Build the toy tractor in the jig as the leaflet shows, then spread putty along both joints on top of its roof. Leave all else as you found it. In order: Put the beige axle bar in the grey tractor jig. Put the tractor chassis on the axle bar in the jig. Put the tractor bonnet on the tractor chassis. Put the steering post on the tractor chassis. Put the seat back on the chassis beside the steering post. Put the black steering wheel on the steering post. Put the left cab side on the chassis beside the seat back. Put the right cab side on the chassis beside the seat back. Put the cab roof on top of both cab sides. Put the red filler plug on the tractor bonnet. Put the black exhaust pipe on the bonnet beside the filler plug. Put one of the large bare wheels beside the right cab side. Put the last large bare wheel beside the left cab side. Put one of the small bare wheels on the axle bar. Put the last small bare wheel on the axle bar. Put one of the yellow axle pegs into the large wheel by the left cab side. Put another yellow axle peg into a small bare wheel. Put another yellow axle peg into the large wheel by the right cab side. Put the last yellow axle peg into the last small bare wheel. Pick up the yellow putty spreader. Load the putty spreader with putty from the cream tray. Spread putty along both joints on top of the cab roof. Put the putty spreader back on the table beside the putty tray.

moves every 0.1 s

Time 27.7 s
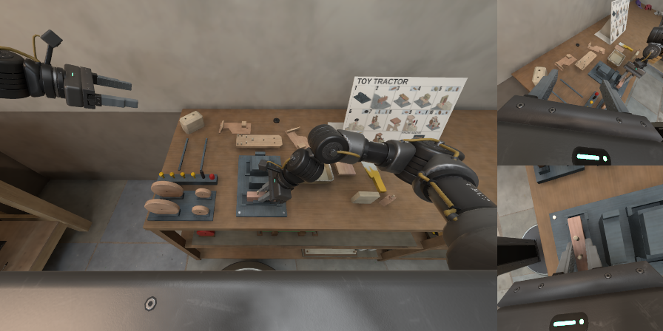C554 R507649325450587501501500600021e602591318 L419576365575550543550500413080e344536274 E500555

hold
hold
hold
hold
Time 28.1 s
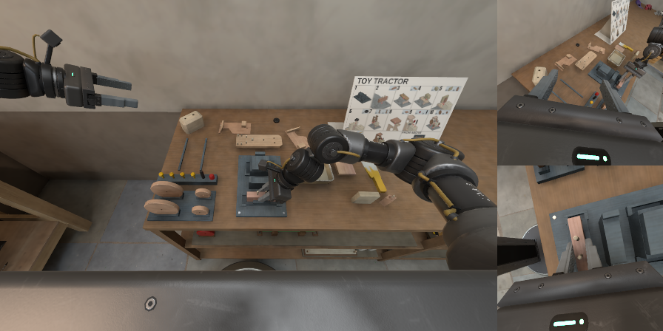C554 R507649324450587501501500600021e602591318 L419576365575550543550500413080e344536274 E500555

hold
R500500500500500500511
hold
hold
hold
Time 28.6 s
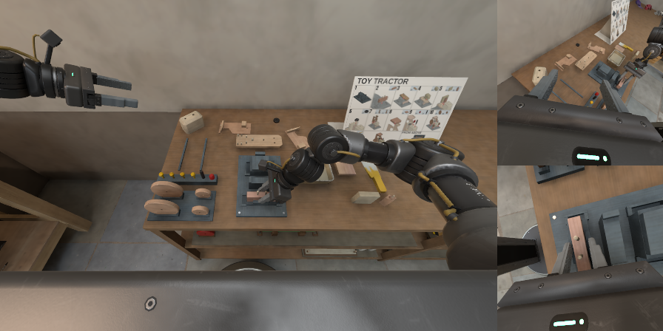C554 R507649324450587501501500600032e602591318 L419576365575550543550500413080e344536274 E500555

R500497500
R500491500
R500481500
R500471499
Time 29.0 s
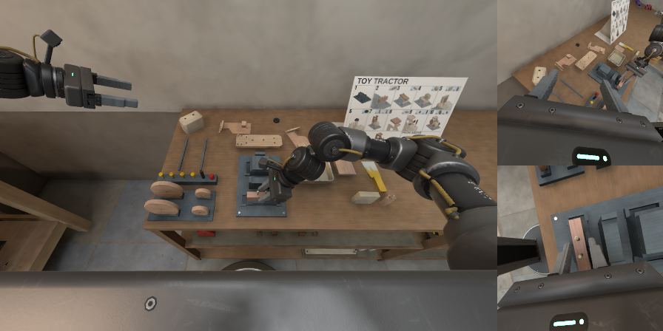C554 R507646324450587501501500600032e602588319 L419576365575550543550500413080e344536274 E500555

R503466501499501500500
R508468504499504501500
R517470510498509503500
R528469517497515506500
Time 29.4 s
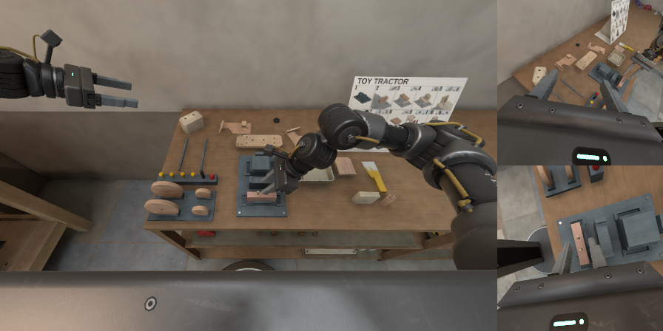C554 R510633326449586503507501600032e606580321 L419576365575550543550500413080e344536274 E500555

R538465524496519508500
R542463525495521510500
R544462526495522511538
R543462526494522512500
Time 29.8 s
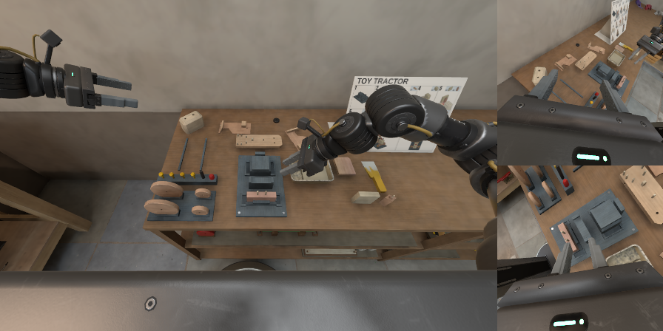C554 R526618336441579513534510593032e624573309 L419576365575550543550500413080e343536274 E500555

R544461527494522512500
R543461527493521513500
R544461527493520513500
R544461527493519514500
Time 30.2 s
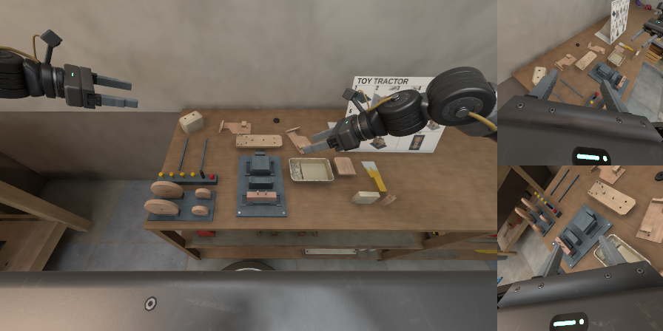C554 R544603346433570525557526578070e639566294 L419576365575550543550500413080e343536274 E500555

R545460527492519515500
R545460527492519516500
R543461526492518516500
R541463525492516515500e511487481
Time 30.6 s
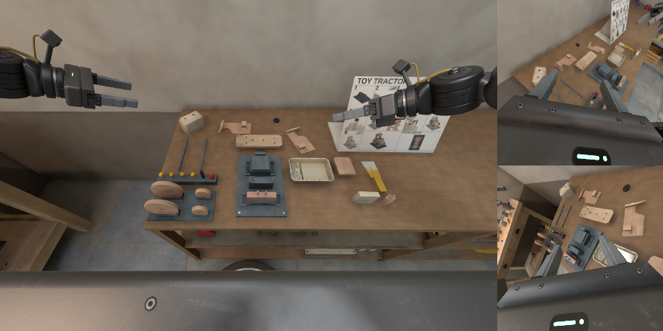C554 R562586357427558536567547557070e646562282 L419576365575550543550500413080e343536274 E500555

R535468522493513513500
R526477516495509510500
R515487509497506506500
R506495504
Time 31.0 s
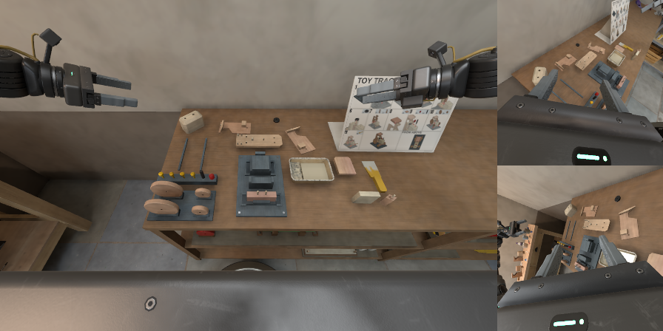C554 R573576364425551542566561544070e648558278 L419575365575550543550500413080e343536274 E500555

hold
hold
hold
R500500500 B500500497
B500500488
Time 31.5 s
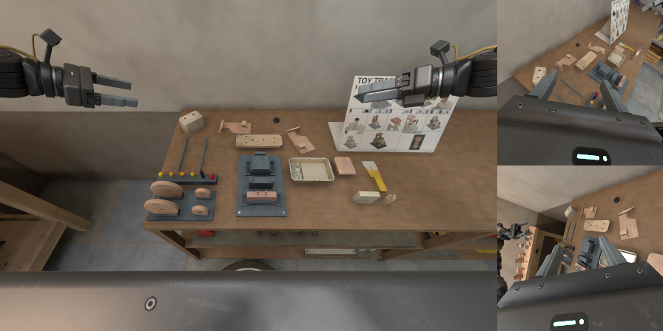C554 R573576364425551543566561543070e649558278 L419575365575550543550500413080e344536274 E500555

B500500473
R502500499 L502500500 B500500458
L503499501 B500500445
R503500499 B500500434
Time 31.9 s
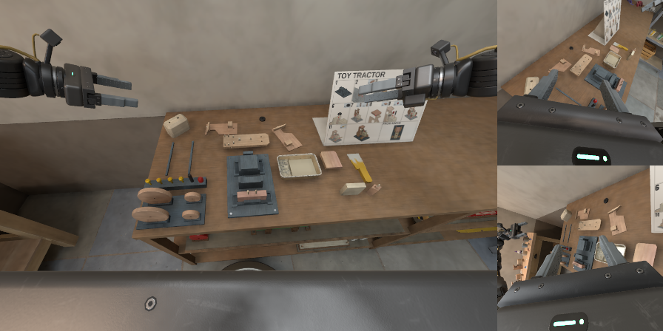C554 R574576364425551543566561543070e649558278 L420575365575550543550500413080e344536274 E500555

B500500427
R501500499 L501500500 B500500423
B500500422
B500500426
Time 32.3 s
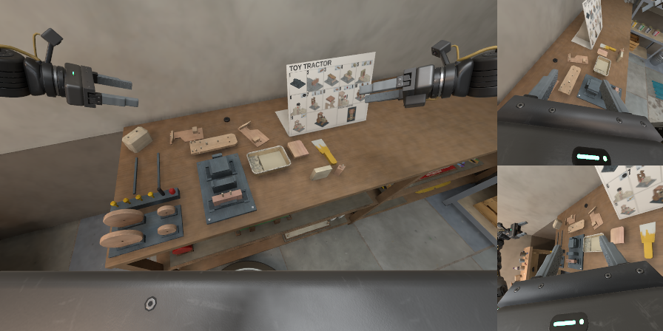C554 R574576364425551543566561543070e649558278 L420575365575550543550500413080e344535274 E500555

B500500432
B500500441
B500500451
L499500499 B500500465
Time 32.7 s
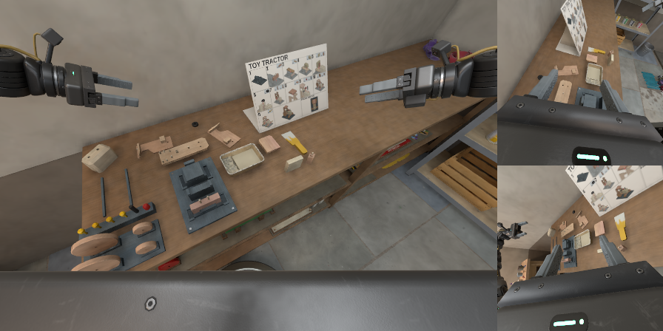C554 R574576364425550543566561543070e648558278 L420575365575550543550500413080e344535274 E500555

R498500501 L498500499 B500500481
hold
R497499501 L497500499
R498499500
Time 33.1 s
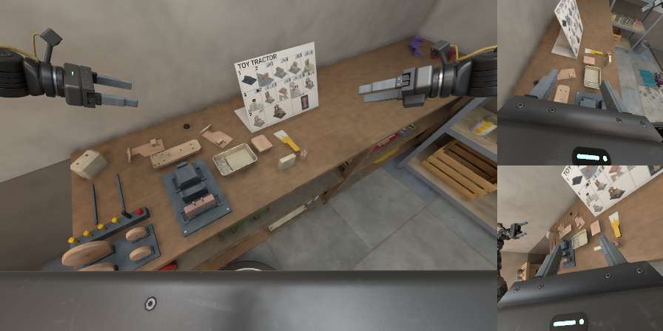C554 R573576364425550543566561543070e649558278 L419575365575550543550500413080e344536274 E500555

hold
hold
hold
hold
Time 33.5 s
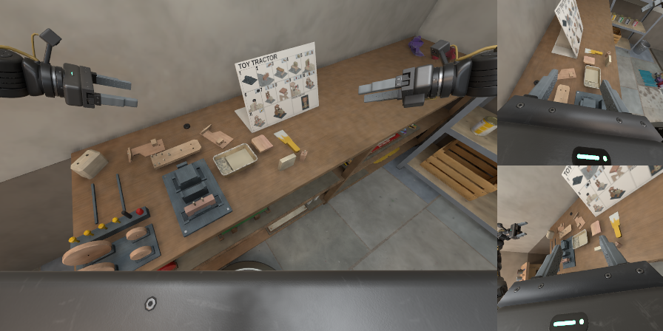C554 R573576364425550543566561543070e648558278 L419575365575550543550500413080e343536274 E500555

hold
L496506496501499504517
L493513491502498509500
L487524488502497517500
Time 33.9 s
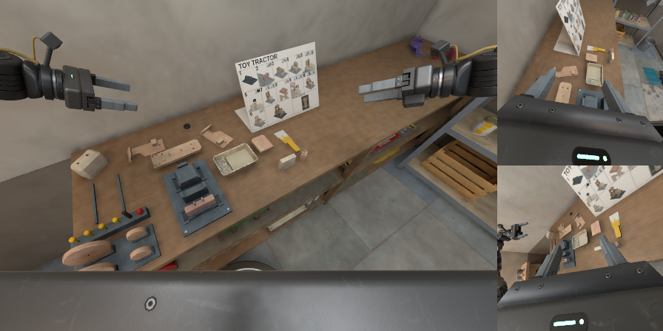C554 R573576364425551543566561543070e649558278 L418577364573552544551502414087e343536272 E500555

L483533488501498524500e501498501
L482537495499500528500
L484539503497502529500
L487541512495503529500
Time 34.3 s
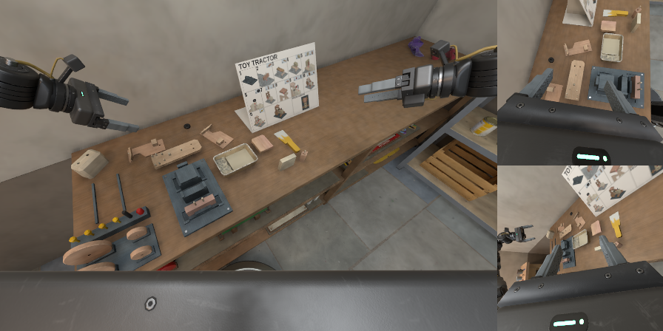C554 R573576364425551543566561543070e649558278 L411591361548575545547521414097e345533277 E500555

L489544518493504529500e531482552
L495546525491503527500e540489562
L501549530490502525500e552493569
L509551533488501522500
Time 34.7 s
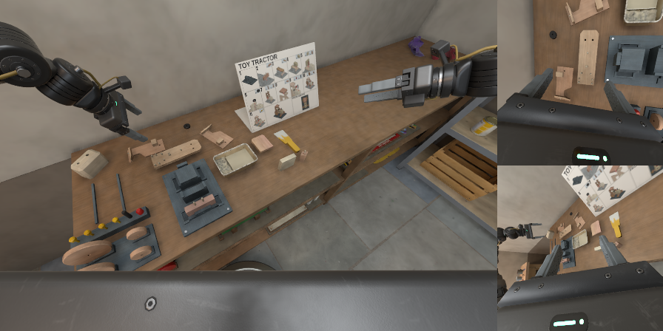C554 R573576364425551543566561543070e649558278 L409610370519592534534527410097e360528300 E500555

L515551532487499518500
L522550529487495512500
L527549524487492507500
L533547517486488503500
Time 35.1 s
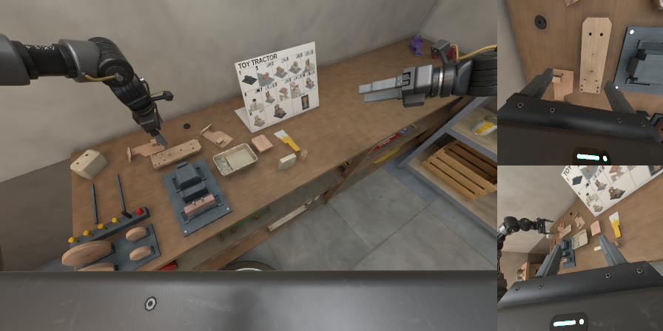C554 R573576364425551543566561543070e648558278 L416630381500599516534515407097e387534323 E500555

L536543510486486500500e558542532
L530533503490488498500
L519523498494491497500
L509516497
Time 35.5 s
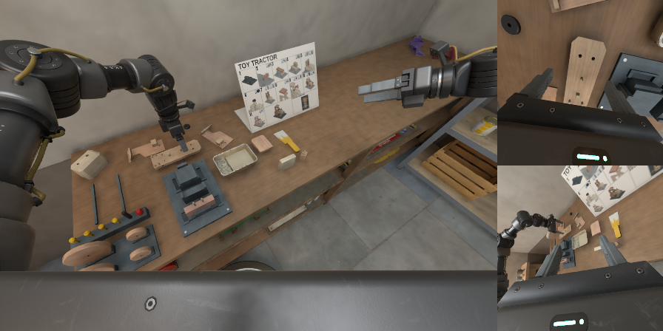C554 R573576364425551543566561543070e648558278 L428645383500600501549501413097e404548332 E500555

L502512498
L500507500500500500500
hold
hold
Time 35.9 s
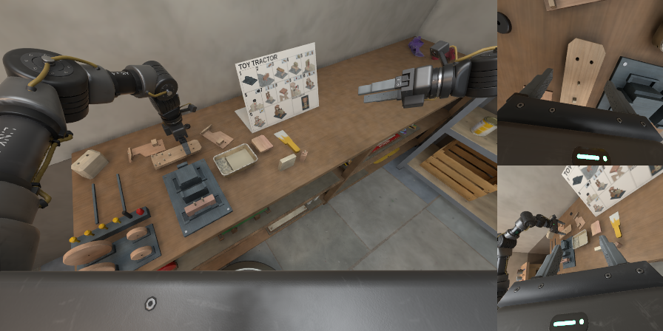C554 R573576364425551543566561543070e649558278 L429648383500600500550500413097e406551333 E500555

hold
hold
hold
L501509499
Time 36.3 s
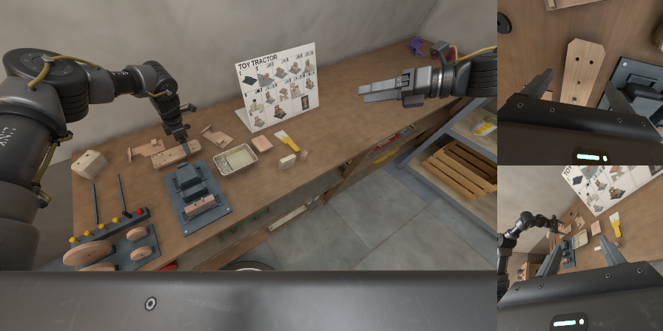C554 R573576364425551543566561543070e649558278 L428648383500600500550500413097e406551333 E500555

L501517499
L501522499
L500520500
L500515499
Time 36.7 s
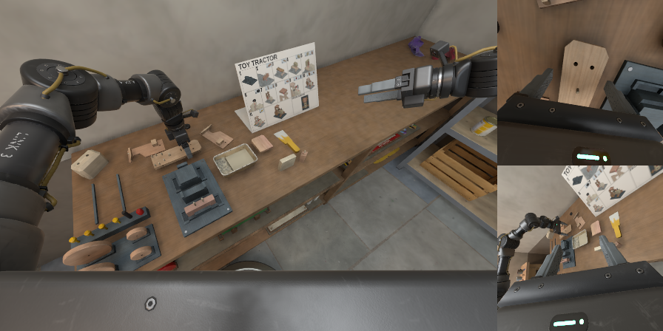C554 R573576364425551543566561543070e648558278 L429655383500600500550500413097e407556333 E500555

L500509499
L500504500
L500502500500500500460
L500500500
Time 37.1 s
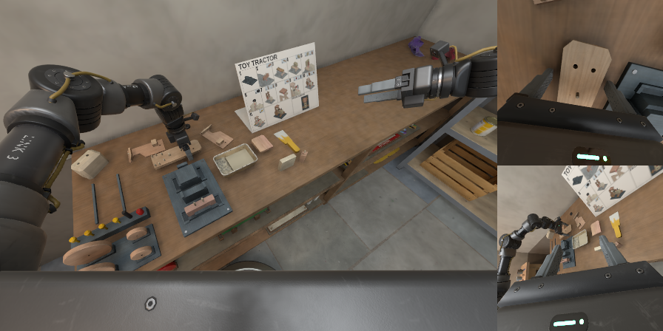C554 R573576364425551543566561543070e648558278 L429658383500600500550500413097e408558333 E500555

hold
hold
hold
hold
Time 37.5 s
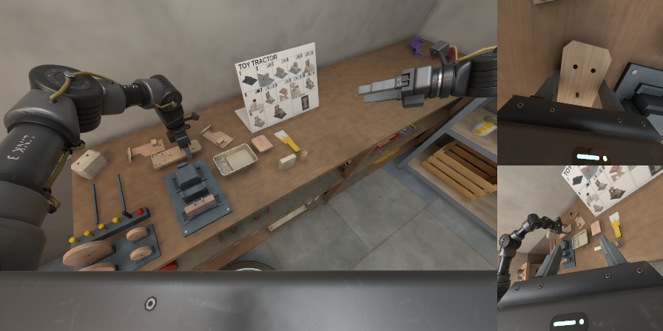C554 R573576364425551543566561543070e649558278 L429658383500600500550500413068e408558333 E500555

L500498500
L500492500
L500484500
L500470499500501500500
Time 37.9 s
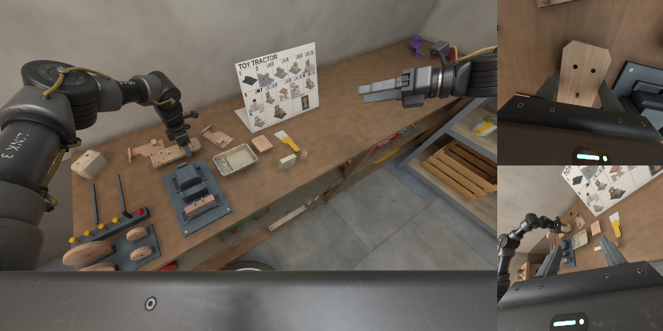C554 R573576364425551543566561543070e649558278 L429655383500600500550500413068e407556333 E500555

L501459497500502500500
L504453490500507500500
L507456480499514500500
L510467470499521501500
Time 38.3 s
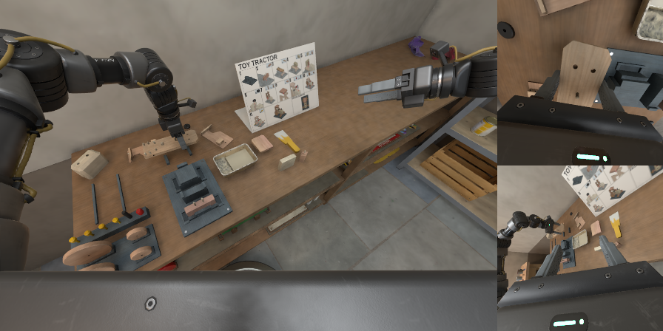C554 R573576364425550543566561543070e648558278 L431636378500600500538500407068e401543331 E500555

L513480464499526500500
L515492460499529500500
L515498460499530500500
L516500460499530500500
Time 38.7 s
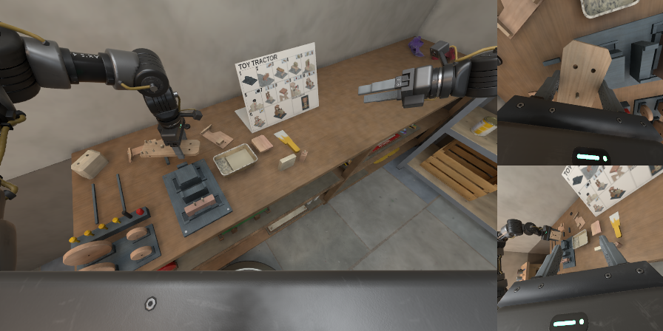C554 R573576364425550543566561543070e649558278 L437633362500600500499500400068e395536328 E500555

L516500460500530500500
L516500459500530500500
L515500459499529500500e503492499
L515500460499529500500e505491500
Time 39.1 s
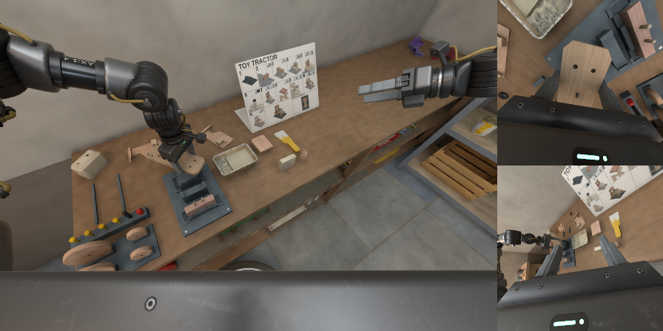C554 R573576364425551543566561543070e649558278 L443633346500600500459500409068e394533327 E500555

L515499460499529500500
L515499460500530501500
L515500461500529501500
L514500464499527500500
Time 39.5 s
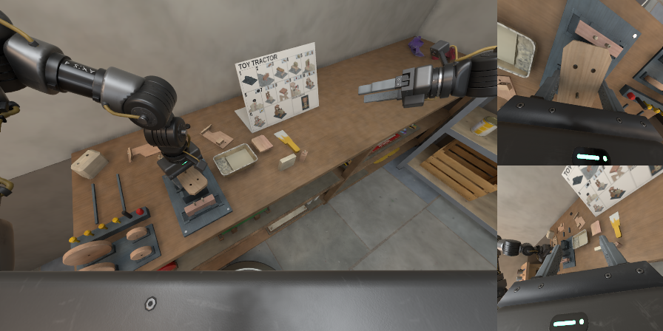C554 R573576364425550543566561543070e648558278 L449633330499600501426500433068e397531327 E500555

L513500467499523500500
L509503477499516500500
L505508487500509500500
L501512495500504500500
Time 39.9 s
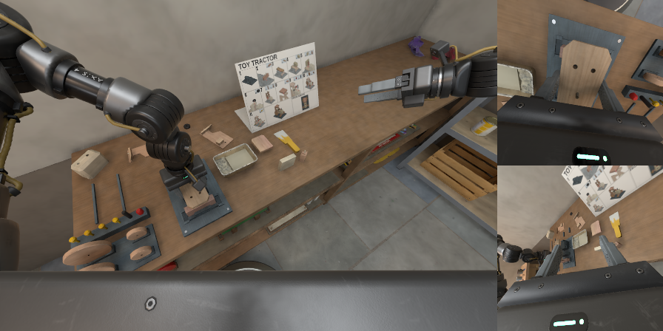C554 R573576364425550543566561543070e648558278 L452635322499600500414499450068e402532329 E500555

L499512499
L499508500
L500503500
hold
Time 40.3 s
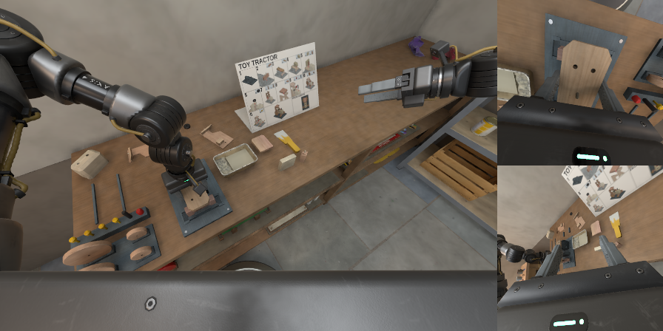C554 R573576364425551543566561543070e649558278 L452638322499600500413499450068e402535330 E500555

hold
hold
L500501500
L500503501
L500505500
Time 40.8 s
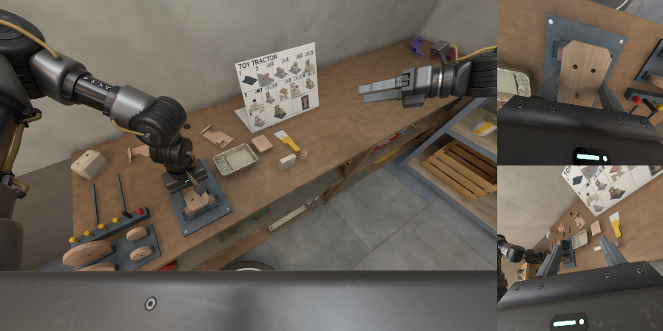C554 R573576364425551543566561543070e649558278 L452639322499600500413499450068e402536330 E500555

L500505500
L500505500
L500505500
L500506500
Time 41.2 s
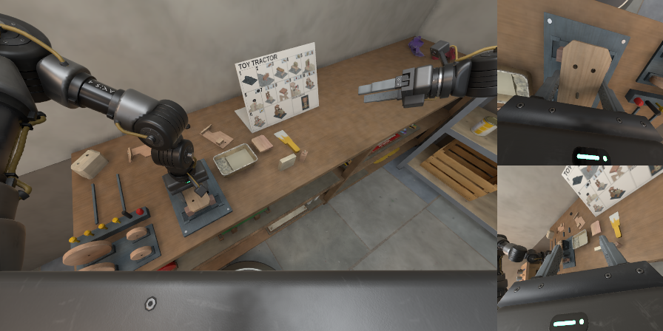C554 R573576364425551543566561543070e648558278 L452641322499600500413499450068e402538331 E500555

L500506500
L500506500
L499506500e500502501
L499506500e500502501
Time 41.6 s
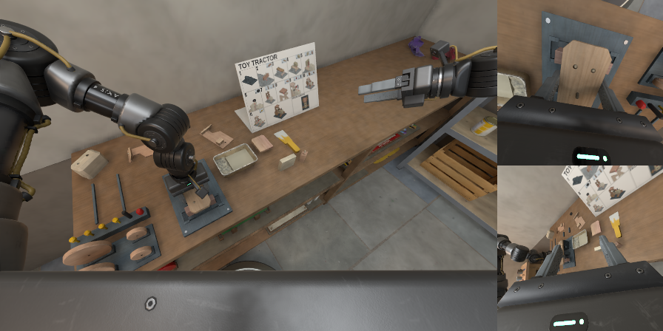C554 R573576364425551543566561543070e648558278 L452644322499600500413499450068e403540331 E500555

L500505499e500502501
L500506499
L500506500
L500506500
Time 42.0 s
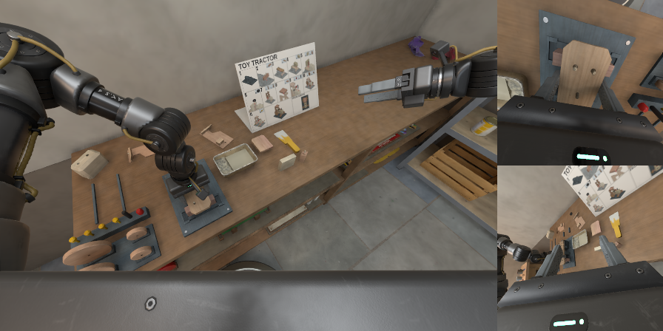C554 R573576364425551543566561543070e648558278 L452646322499600500413499450068e403542331 E500555

L500506500
L500499500
hold
hold
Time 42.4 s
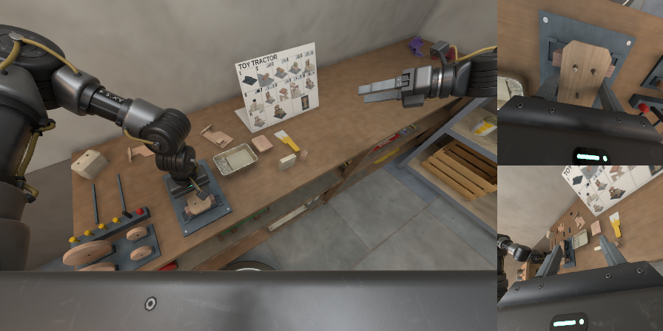C554 R573576364425551543566561543070e649558278 L452646322499600500413499450068e403542332 E500555

hold
hold
hold
L500500500500500500511
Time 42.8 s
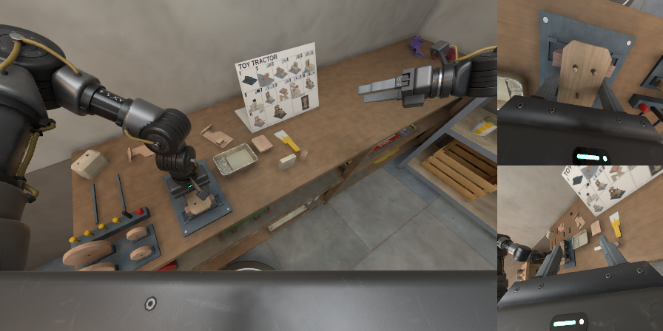C554 R573576364425551543566561543070e648558278 L452646322499600500413499450068e403542332 E500555

hold
hold
hold
L499499500
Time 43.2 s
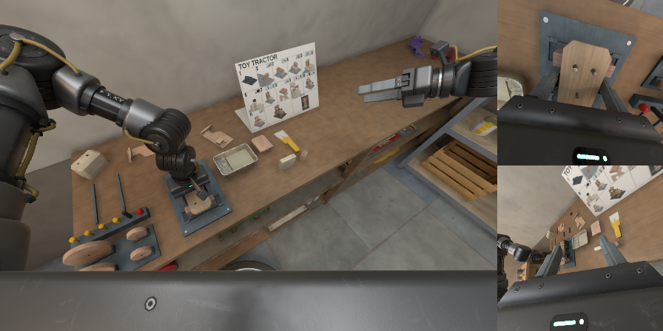C554 R573576364425550543566561543070e648558278 L452646322499600500413499450079e403542332 E500555

L499493500
L500485500
L499472500
L496464501500498499500
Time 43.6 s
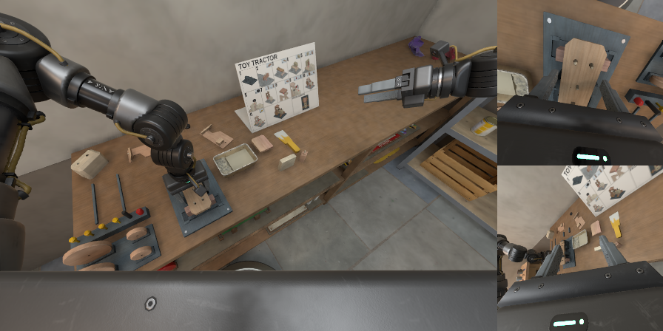C554 R573576364425551543566561543070e648558278 L452639322499600500414500450079e402537330 E500555

L486469504500492499500
L475481508500485500500
L461492513500478500500e463493481
L450497517500472500513e454497475
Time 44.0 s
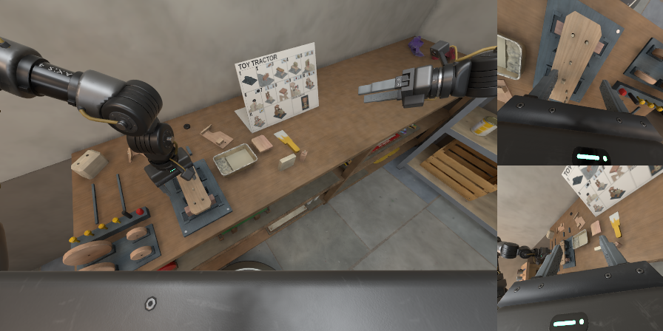C554 R573576364425550543566561543070e648558278 L440632326500600500428500431079e391530324 E500555

L446500518500470500500e452501472
L446500518500469500500e451509470
L446500519500470500500e455514470
L447500518500470500500e462513471
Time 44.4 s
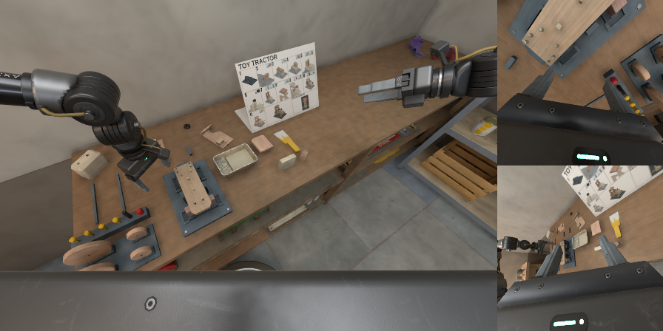C554 R573576364425550543566561543070e649558278 L418631334500600500463500407092e372533313 E500555

L447500518500470501500
L447500518501470501500
L446500518501470500500
L445500518501469500500
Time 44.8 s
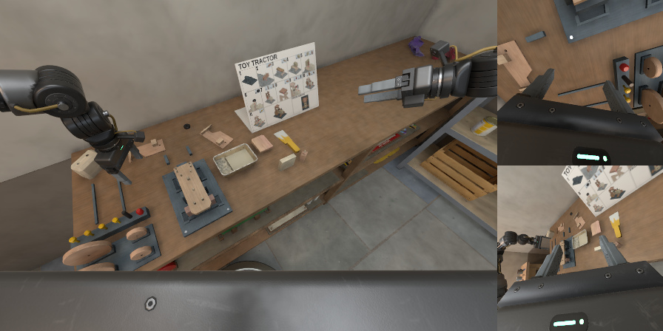C554 R573576364425550543566561543070e648558278 L397631341500600501505501400092e360536302 E500555

L446500518500469500500
L448500518500470501500
L447500518500470501500e494501492
L447500518500470501500
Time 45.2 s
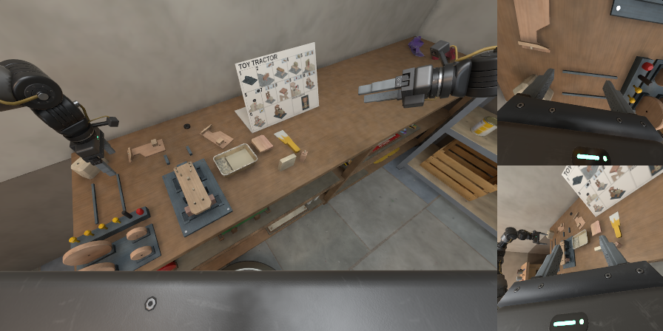C554 R573576364425551543566561543070e649558278 L375631349500600500546500411092e355538296 E500555

L447499519501470500500
L446500519501469500500
L447500518500470501500
L448500518500471501500
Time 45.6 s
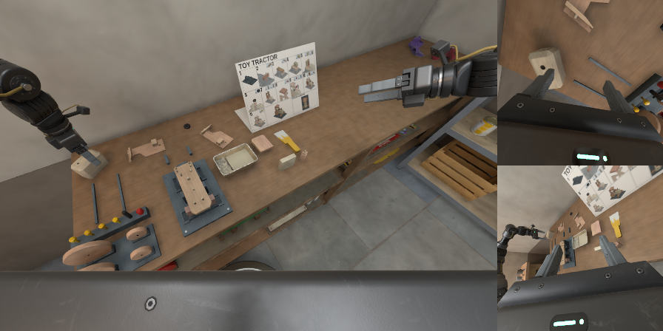C554 R573576364425551543566561543070e649558278 L356631355500600500575500434092e356540298 E500555

L451501518500472501500
L455503517500474501500
L468511512500481501500
L480520508501489501500
